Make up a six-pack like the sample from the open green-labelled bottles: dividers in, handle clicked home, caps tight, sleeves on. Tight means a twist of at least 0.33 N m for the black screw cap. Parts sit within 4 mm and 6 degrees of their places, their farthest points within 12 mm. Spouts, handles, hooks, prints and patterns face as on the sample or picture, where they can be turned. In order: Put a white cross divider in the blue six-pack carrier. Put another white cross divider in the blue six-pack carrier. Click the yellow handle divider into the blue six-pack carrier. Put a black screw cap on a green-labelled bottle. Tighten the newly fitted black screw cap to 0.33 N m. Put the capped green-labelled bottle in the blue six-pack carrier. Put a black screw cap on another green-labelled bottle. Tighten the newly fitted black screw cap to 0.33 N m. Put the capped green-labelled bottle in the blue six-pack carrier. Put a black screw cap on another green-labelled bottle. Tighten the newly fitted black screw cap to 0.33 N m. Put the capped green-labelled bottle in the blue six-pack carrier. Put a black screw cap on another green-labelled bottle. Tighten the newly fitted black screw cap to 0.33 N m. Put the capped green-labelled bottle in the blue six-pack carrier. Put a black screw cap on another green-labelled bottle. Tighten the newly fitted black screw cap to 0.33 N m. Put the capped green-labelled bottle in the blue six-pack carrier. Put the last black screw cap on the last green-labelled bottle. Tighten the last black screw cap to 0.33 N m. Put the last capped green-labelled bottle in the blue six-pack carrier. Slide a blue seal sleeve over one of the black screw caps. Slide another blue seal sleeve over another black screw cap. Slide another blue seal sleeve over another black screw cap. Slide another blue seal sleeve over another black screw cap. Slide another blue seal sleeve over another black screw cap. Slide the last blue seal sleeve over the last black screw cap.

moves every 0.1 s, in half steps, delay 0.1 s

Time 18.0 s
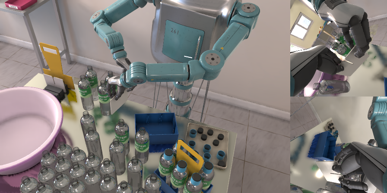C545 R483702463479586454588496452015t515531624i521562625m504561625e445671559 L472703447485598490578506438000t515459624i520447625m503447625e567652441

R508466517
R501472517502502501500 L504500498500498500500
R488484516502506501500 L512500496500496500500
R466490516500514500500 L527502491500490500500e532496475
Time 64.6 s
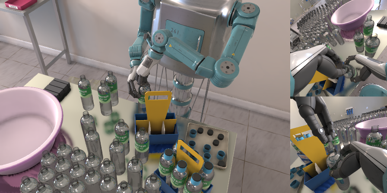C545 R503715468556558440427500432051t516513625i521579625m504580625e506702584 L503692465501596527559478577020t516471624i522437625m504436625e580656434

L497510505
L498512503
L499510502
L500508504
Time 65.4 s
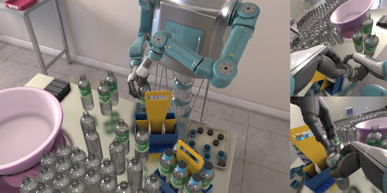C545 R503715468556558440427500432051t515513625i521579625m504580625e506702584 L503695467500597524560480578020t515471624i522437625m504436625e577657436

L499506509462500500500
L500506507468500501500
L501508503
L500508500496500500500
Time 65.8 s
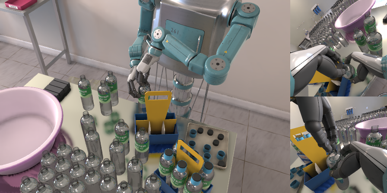C545 R503715468556558440427499432051t515513625i521579625m504580625e506702584 L503697468500600501560499580020t515471624i522437625m504436625e572656439

L499508497
L500508500
L500504500
hold
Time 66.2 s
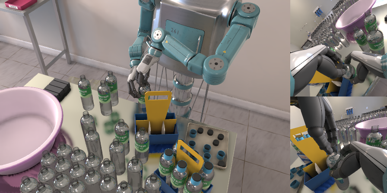C545 R503715468556558440427500432051t515513625i521579625m504580625e506702584 L503698468500600500560500580020t515471624i522437625m504436625e572656439

hold
Rt501526495i500482497m501493498 L500502500500540500500t502475491i498514495m500511496e529484476
Rt501529494i500481497m501492498 L502502501500580500500t502473490i498515495
Ri499480496 L504502500500598500500i499516495
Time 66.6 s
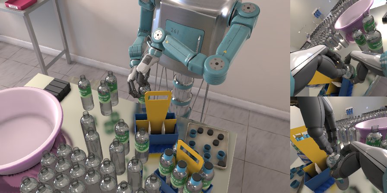C545 R503715468556558440427500432051t516513625i521579625m504580625e506702584 L503698468500600500574500568019t516471624i521437625m503436625e578653434

Rm500491498 L504502500503600499500i499516494e569470459
L502502501503600499500i499517494
Rt502529493 L502502501502598501500
L503502499502592501500
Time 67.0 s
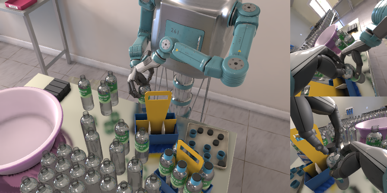C545 R503715468556558440427500432051t515514625i521579625m504580625e506702584 L504698469501600500600499503019t516471624i521437625m503436625e589647428

L503504499502588501500e505460492
L501502498502584501500
L499502497500582500500
L501504498500584500500
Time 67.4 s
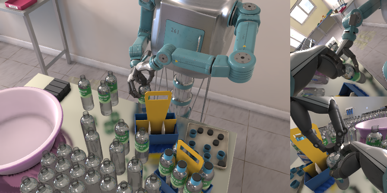C545 R503715468556558440427499432051t515514624i521579625m504580625e506702584 L504698468501600500583499444019t516471624i521437625m503436625e588642427

L501504498502592501500
L501504498502598501500
L501504498500600500500
L501504498500600500500
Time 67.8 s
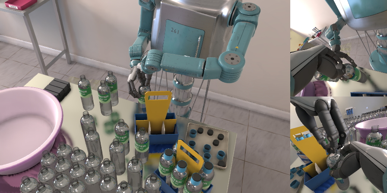C545 R503715468556558440427499432051t516514624i521579625m504580625e506702584 L504698468500600500530500405019t516471624i521437625m503436625e576646433

L498504499500600500500t500473490m502512495e411484555
L498502499501588498500t500482494i499511496m501508497
L500502500500552500500t500496499i500503499m500502499
Lt500501500i500499500m499499500
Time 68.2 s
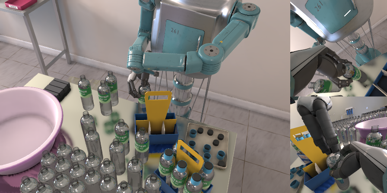C545 R503715468556558440427499432051t515514624i521579625m504580625e506702584 L504698468500600500467500406020t516472624i521437625m503436625e561644443

L501502498498504499500t500501500i500498500m500498500
R500500500 Lt500501500i500498500m500498500
Lt500502500i500498500m500497500
L499502502500488500500t500505500i500495500m500494500
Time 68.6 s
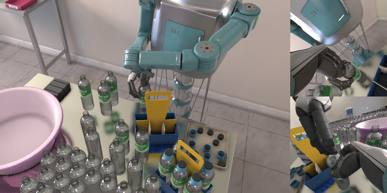C545 R503715468556558440427499432051t515514624i521579625m504580625e506702584 L504698467501600500463500407024t516474624i521434625m503434625e561644443

L500502500502450501500m501495500e544502464
Rt501529494 L502500501501414503500t500502500
L502498501500398500500m501500500
L499498502502394501500e587496449
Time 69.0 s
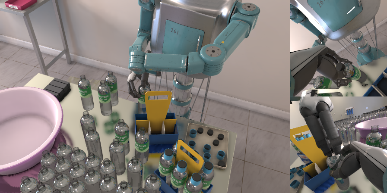C545 R503715468556558440427500432051t515514624i521579625m504580625e506702584 L504699468500600499505499400033t516478624i521430625m504429625e573645434

L496498502502394501500
L499498502502398501500
L501498503502408501500
L501498503502416501500e533476485
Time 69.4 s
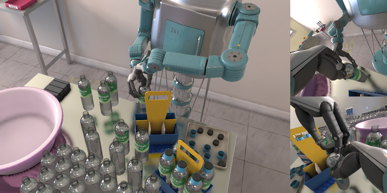C545 R503715468556558440427500432051t515514624i521579625m504580625e506702584 L504699468501600499571499430033t516478624i521430625m504429625e587639427

L500500504502416501500e525518494
L498502503502412501500e515566507
L497500498502406501500
L496498495500400500500
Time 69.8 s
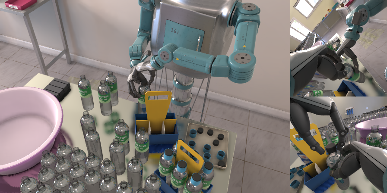C545 R503715468556558440427500432051t515514624i521579625m504580625e506702584 L504699469501600500599499485033t516478624i521430625m504429625e590647428

L495498497500396500500
L496500500499394502500
L498500499499410502500e435516535
L498500499498450499500
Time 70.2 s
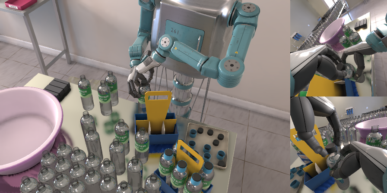C545 R503715468556558440427500432051t515514624i521579625m504580625e506702584 L503699468499600501584500555033t516478624i521430625m504429625e579654434

L499500497498482499500
hold
hold
hold
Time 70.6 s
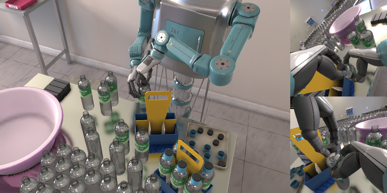C545 R503715468556558440427500432051t515514624i521579625m504580625e506702584 L503698468499600500574500567033t516478624i521430625m504429625e577654435

L500502500499502497500t499498500i500501500m500502500
L498502499499504497500t499495500i500504500m500505500
L498500499m500505500
L500500500500500500500t500496500i500504500m500505500
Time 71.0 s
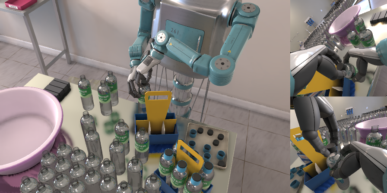C545 R503715468556558440427500432051t515514624i521579625m504580625e506702584 L503699468501600500576499565027t515475624i521432625m504433625e577653435

Lt500501500i500504500m500505500
Li500504500m500505500
L500500500t500498500i499500500m500501500
L500500500500506500500t501486497i499505498m500502498
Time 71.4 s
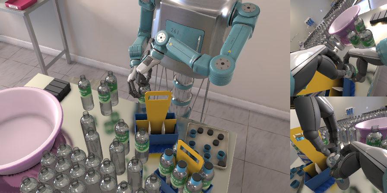C545 R503715468556558440427500432051t515514624i521579625m504580625e506702584 L503699468501600500575500566024t515476625i521436625m504437626e577653435

L500500500500536500500t502475493i499512496m500506497
L501500498500570500500t503471489i500517494m500509496
L501500498500586500500e559472467
L501500498500590500500t502473490i499518494m501510496
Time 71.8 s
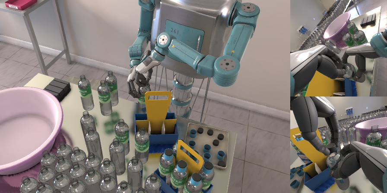C545 R503715468556558440427500432051t515514624i521579625m504580625e506702584 L503699468501600500593499537020t516471624i522436625m503437625e585650430

L500500500500592500500
L501500498500592500500
L501500498502588501500
L499500497502586501500
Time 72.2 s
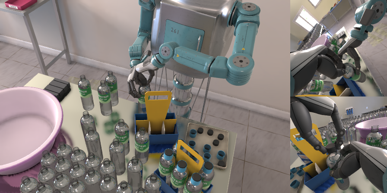C545 R503715468556558440427500432051t515514624i521579625m504580625e506702584 L504699468501600499596499473020t516471624i521436625m504437625e590643427

L499500497500586500500
L498500499499584502500
L498500499502576501500
L498500499500564500500
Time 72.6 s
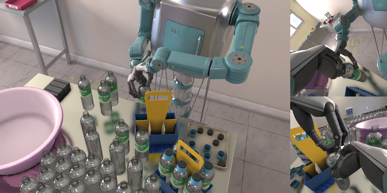C545 R503715468556558440427500432051t515514624i521579625m504580625e506702584 L504699467500600499564499423020t516471624i521436625m504437625e584646429

L498500499500556500500t499476492i499517494m501509497
L500500500500554500500t498473490i499519493m501509496
L500500500500554500500t496473490
L500500500497556501500t495473490
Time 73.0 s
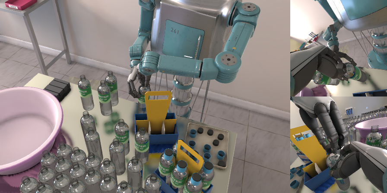C545 R503716468555558440427500432051t516514624i521579625m504579625e506702584 L504699467500600500527500404019t521471624i520435625m504439625e575647434

L500500500497556501500t493473490m500507497e450490527
L500500500500554500500
L500498500500542500500t490474490i500520493
L500498500500530500500
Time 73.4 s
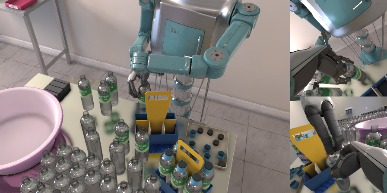C545 R503716468555558440426499432051t516513624i520578625m504579624e507702584 L503699467500600501490501401018t523470624i520435625m503439625e566646439

L500500500497522501500t488475490
L500500500497520501500
Rt499530493i501481497m500493499 L500500500500520500500t487475489
R500498500500500500500 L500500500500498500500t486474489
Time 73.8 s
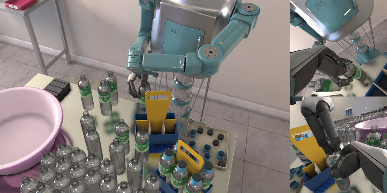C545 R503716468555558439426499433051t517513624i520578625m504579624e507702584 L503699467499600500475500403018t523470624i520435625m503440625e563646442

hold
Lt485475489i500521492
hold
L499500502500502500500
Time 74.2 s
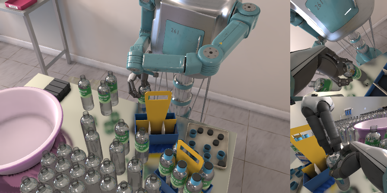C545 R503716468554558439425499434051t516513624i521578625m503579624e508702584 L503699467499600500479500402018t522470624i520435625m503440625e564646441

Rt498528494i500482497m501493499 Lt493481494i500516495m501505498
Rt497527495i500483497 L503498499t496493499i500505499m500502500
R500500500t498520497i500487498m501495499 L503498499498502499500t500501500i500499500m500499500
Rt500507500i500496500m500498500 L500498500i500499500m500498500
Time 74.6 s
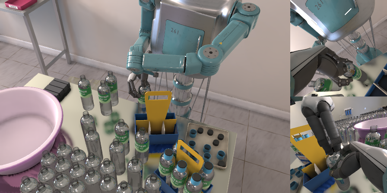C545 R503715468554558439425499433051t515513624i522579625m504579625e508702584 L503699467499600500479500402019t524471624i520434626m503440625e564646441

Rt501500500i500501500m499500500 Lt498502500i500499500m500497500
Rt502500500i500501500m499501500 L500500500500502500500t498502500i500499500m500497500
Rt501499500i500502500m500502500 L500500500500494500500t497506500i500495500m500492500
Rt501499500i500502500m500502500 L500500500500458500500t495509500i500492499m501489500
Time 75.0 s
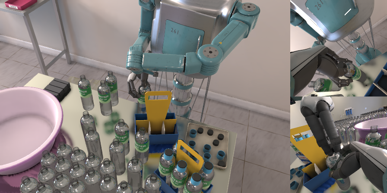C545 R503715468555558439426499433055t516511625i522581625m503581625e507702584 L503699467500600500479499402025t522473624i520431626m503436625e564646441

Rt500494500i500505500m500505500 L503500499500418500500t495506500i500495499e574508450
Rt500490500i499511500m500512500 L506498499502396501500t496503500i501498500
Ri499511500m500511500 L504498500502392501500t497501500
Ri499506500m501506500 L501498503502398501500e576484463
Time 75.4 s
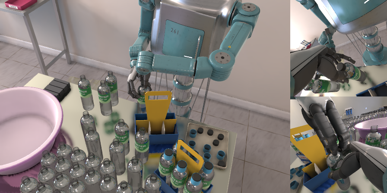C545 R503715468555558440426499432072t516503625i521590626m503590625e507702584 L504699467500600499537499407040t517480624i521425625m504426625e581647431

Rt499499500i500501500m501500500 L500498504502406501500
Ri500499500 L501498503502412501500e542482482
L502498504502414501500e529522495
L501498503502422501500e519556507
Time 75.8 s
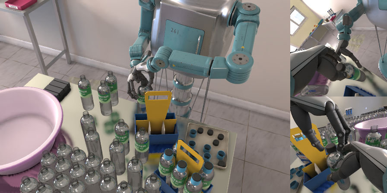C545 R503716468555558439426499432077t515501625i521593625m504593625e507702584 L504698468501600499587499450040t516481624i521425626m504426625e590645427

L497498501502450501500
hold
hold
L500502500500500500500
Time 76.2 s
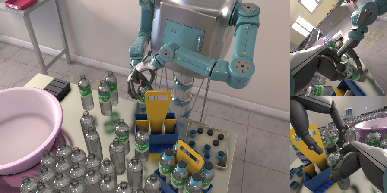C545 R503715468555558439426499433077t515501625i521593625m504593625e507702584 L504698468500600500598500478040t516481624i521425626m504426625e591651428

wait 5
R499500502
hold
hold
R499500502 Li500501500
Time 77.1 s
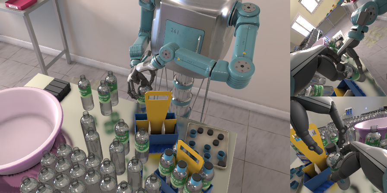C545 R503715468555558439426499433077t515501625i521593625m504593625e507702584 L504698468500600500598500478040t516481624i521425626m504426625e591651428

R492500509 L498500499t500499500
R482498521 L497500498t500494499i500504499m500502499
R467498545500502500500 L497500498t499498500i500503500m500502500
R459504569500508500500 Lt499496500i500505500m500504500
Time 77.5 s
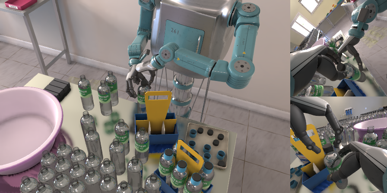C545 R499715473554558439426499433077t515501625i521593625m504593625e504700590 L504698468500600500598500478034t515478624i521428625m504427625e591651428

R467518588500516500500 Lm500504501
R476530596500522500500 Lt500497500i500505500m500504500
R472530600500522500500 Lt500497500i500505500m500505500
R458520596500520500500 Lt500497500i500505500m500505500
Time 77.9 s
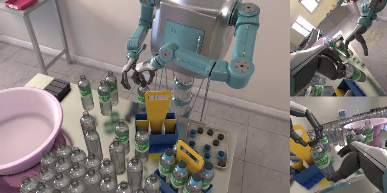C545 R492720492546558432417499444077t515501625i521593625m504593625e509689609 L504698468500600500598500478027t515475624i521434625m504432625e591651428

R435506580500514500500 Lt500497500i500501500m500505500
R416490561500508500500 Lt500501500i500499500m500505500
R405476534500508500500 Lt500497499i500504499m500501499
R404470510500512500500 Lt501488497i499510497m500503498
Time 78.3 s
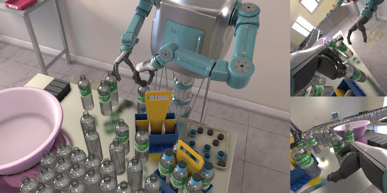C545 R475718506540557429413499450077t515501625i521593625m504593625e499677619 L503698468500600500598500478024t515475624i521435625m504436626e591651428

R410468488500518500500 L500498500t502484496i499511497m500504498
R422470474500522500500 L500492500
R443478473501518498500 L503484499
R466486483500512500500 L506474499t501484495i500512496m501505498
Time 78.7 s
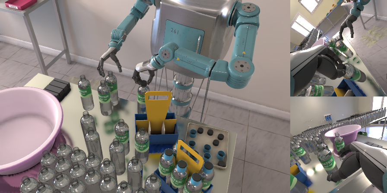C545 R459712501531557424408500462077t515501625i521593625m504593625e496683614 L504697468500600500598500478021t515472624i521436625m504436625e591650428

R483494494 L514462497500498500500t501482495i499513496m501506498
L525452494t502480494i499514495m501507497
L540446493500498500500
L554444489500496500500
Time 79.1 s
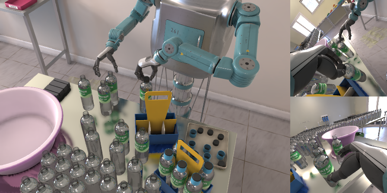C545 R456712501529557423407500464077t515501625i521593625m504593625e497685612 L509689466500600500598500479021t515472624i521437625m504436625e596646426

L569444485
L578446481500496500500
L583446474
L584448466
